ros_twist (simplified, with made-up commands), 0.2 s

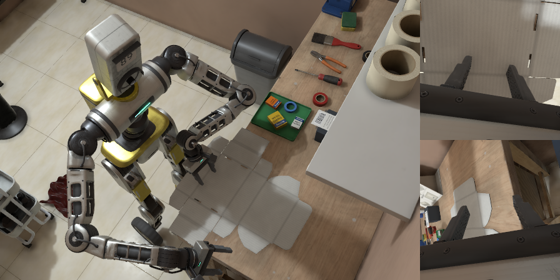R 603 -187 120, 52 57 -64, 10 -79 -61, 75. L 334 38 54, 34 -1 -94, -4 -100 -1, 60. Base. Camera 911 -426 1560, -38 34 -86, 76 64 -9

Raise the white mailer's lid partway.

right_twist: {linear: {x: 0.000, y: 0.000, z: 0.000}, angular: {x: 0.00, y: 0.00, z: 0.00}}
right_gripper: {position: 0.075}
left_twist: {linear: {x: -0.002, y: 0.001, z: 0.001}, angular: {x: 0.00, y: 0.00, z: 0.00}}
left_gripper: {position: 0.060}
cmd_vel: {linear: {x: -0.137, y: -0.005}, angular: {z: 0.32}}
